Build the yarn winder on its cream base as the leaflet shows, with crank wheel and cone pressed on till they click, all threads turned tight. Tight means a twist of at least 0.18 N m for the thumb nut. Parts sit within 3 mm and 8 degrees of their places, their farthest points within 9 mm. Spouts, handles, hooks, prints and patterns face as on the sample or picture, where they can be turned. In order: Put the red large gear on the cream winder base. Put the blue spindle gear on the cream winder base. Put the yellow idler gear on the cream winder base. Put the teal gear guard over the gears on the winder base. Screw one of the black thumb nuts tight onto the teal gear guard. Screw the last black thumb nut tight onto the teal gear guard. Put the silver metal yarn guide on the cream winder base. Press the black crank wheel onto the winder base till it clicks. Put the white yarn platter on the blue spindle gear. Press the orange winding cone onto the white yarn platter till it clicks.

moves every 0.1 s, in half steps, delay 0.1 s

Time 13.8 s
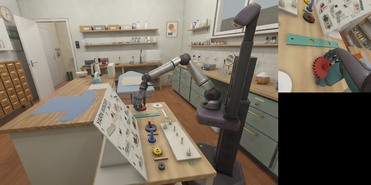C519 R497614486500600500449500414075t515504625i522595626m504593625r487590622l473590609e589530529

R506468494
R514448476500502500500
R524440454500504500500
R538446422500506500500
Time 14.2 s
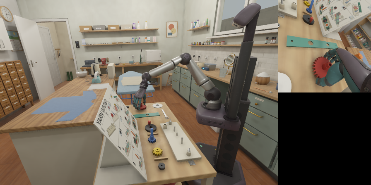C519 R497610485500600500448500414075t515504625i522595626m504593625r487590622l472592608e590528528

R549462397500506500500
R560474380500508500500
R562480372500508500500
R564482371500508500500
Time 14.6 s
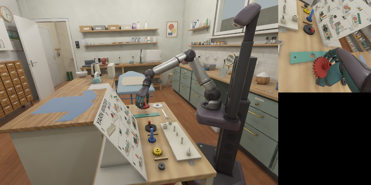C519 R503603471500600500446500416075t515504625i522595626m504593625r487590622l472592608e595522520

R564484371500508500500
R564484371498508501500
R564484371498508501500
R564484371498508501500
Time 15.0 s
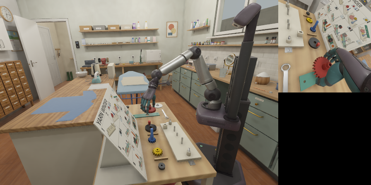C519 R513601451500600500442500419075t515504625i522595626m504593625r487590622l472592608e600516510

R564484371500508500500
R564484371500510500500
R564482368500510500500
R563482369498510501500
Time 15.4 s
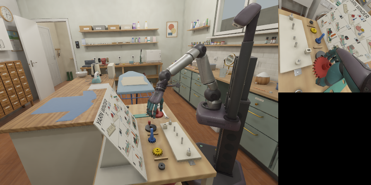C519 R522599431500600500438500421075t515504625i522595626m504593625r487590622l472592608e604513500

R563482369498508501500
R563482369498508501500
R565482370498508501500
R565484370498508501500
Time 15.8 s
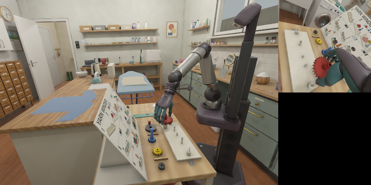C519 R531597410500600500435500424075t515504625i522595626m504593625r487590622l472592608e607512490

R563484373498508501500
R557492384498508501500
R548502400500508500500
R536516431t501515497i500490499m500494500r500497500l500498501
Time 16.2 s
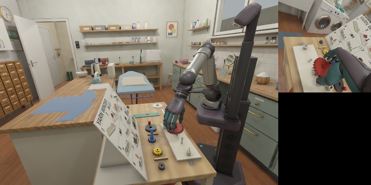C519 R541595391500600499431499427058t515515625i521589627m504587624r487588622l472592608e607512480

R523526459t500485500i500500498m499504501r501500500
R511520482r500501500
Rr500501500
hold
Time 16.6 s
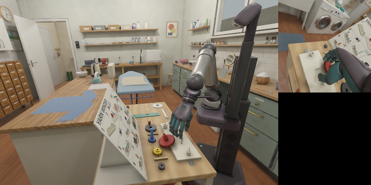C519 R545598382500600500430500429057t515514624i521585626m504586625r488587622l472590609e606514474

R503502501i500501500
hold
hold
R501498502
